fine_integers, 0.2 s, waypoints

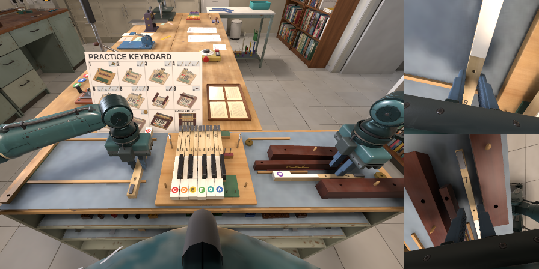R 397 -392 70, 0 0 -100, -100 0 0, 21. L 426 198 41, -1 1 -100, 3 -100 -1, 21. Base. Head 0 45. Camera 111 0 487, 71 0 -70, 0 -100 0
39652,-39209,7007,22245,-22172,-30,2127,42559,19844,4072,-31310,-460,83,2146,0,0,0,14,7801

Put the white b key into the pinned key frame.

39644,-39216,7017,22246,-22174,-28,2126,42650,19344,6472,-31295,-1144,-50,27,-4,-11,0,24,7795
